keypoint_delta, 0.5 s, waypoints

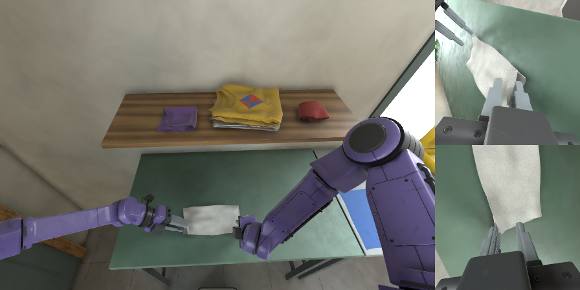R 83 714 240, -13 89 44, -2 -45 89, 28. L -129 715 248, 77 64 2, -62 75 -22, 20. Base. Head 0 48. Camera 753, 0 74 67, 100 0 0

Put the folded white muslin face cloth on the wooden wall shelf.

R518463489490503480490510484 L481459503466526503489520500 B500500500
